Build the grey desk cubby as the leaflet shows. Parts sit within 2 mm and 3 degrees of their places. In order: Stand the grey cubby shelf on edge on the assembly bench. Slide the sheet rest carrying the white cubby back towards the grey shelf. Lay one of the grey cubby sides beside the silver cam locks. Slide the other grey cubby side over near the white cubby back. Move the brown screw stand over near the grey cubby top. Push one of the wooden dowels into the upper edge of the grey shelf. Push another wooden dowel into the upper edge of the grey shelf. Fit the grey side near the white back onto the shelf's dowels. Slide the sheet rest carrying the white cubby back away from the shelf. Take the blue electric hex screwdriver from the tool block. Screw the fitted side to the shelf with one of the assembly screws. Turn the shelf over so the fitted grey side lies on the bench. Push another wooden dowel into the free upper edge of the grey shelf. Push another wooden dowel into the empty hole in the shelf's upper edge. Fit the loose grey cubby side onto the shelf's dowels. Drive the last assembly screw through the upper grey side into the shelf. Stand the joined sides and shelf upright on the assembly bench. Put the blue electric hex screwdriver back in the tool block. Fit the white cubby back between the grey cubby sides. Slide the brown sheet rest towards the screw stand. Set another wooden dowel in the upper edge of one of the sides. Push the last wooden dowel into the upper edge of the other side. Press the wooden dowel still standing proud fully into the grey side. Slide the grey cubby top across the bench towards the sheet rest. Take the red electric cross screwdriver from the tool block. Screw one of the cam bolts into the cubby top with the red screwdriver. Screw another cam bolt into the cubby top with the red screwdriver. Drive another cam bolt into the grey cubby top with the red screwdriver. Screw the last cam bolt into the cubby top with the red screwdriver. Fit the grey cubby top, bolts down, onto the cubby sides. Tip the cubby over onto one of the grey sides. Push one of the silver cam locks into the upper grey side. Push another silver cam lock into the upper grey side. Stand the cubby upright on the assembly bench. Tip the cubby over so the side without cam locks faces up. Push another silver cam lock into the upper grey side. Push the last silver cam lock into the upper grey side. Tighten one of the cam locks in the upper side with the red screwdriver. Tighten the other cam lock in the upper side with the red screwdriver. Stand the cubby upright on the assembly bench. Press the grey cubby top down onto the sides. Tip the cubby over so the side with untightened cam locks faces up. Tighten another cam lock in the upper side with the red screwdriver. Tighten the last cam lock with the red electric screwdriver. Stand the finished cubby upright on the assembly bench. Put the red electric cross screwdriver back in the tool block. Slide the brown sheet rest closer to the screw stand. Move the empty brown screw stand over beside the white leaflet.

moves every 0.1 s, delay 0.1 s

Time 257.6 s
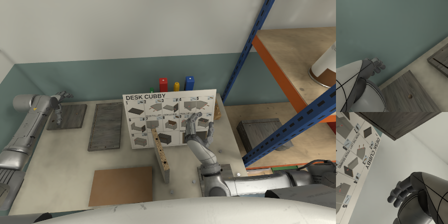C556 R533624322537492593413461532045t514520634i525582636m506581635r489582631e620621270 L358681371501600498508497400104t506539615i525358612m507357612r489357608e383619263 E495556

hold
hold
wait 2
L500498500
hold
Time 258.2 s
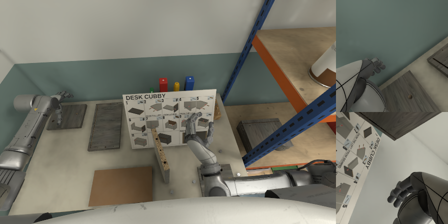C556 R533624322537492593413461532045t514520634i525582636m506581635r489582631e620621270 L359681371500600498508498400104t506539615i525358612m507357612r489357608e383620263 E495556

hold
hold
L500510499
L499522499
L499526499
